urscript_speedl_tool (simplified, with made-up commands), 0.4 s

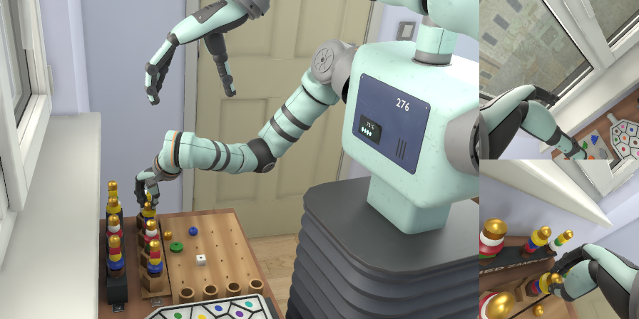R -174 580 883, 0 100 -1, -74 1 68, 13, tips 8 27 104, 20 50 105, 5 55 105. L -45 175 528, 0 100 0, 93 0 37, 81, tips 13 10 103, 18 -89 104, 3 -90 105. Base. Camera 705, 3 45 89, 100 -8 0

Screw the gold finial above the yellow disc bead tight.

right: speedl(in_tool([0.001, -0.004, 0.001, 0.01, -0.01, 0.73]), a=5)
right: rq_move(255)
right: set_thumb([0.005, -0.017, 0.009])
right: set_index([0.002, 0.008, 0.002])
right: set_middle([-0.001, 0.005, 0.002])
left: speedl(in_tool([-0.004, -0.001, 0.001, 0.00, 0.00, 0.00]), a=5)
left: rq_move(0)
left: set_thumb([0.000, 0.000, 0.000])
left: set_index([0.000, 0.000, 0.000])
left: set_middle([0.000, 0.000, 0.000])
set_base([0.000, 0.000, 0.000])
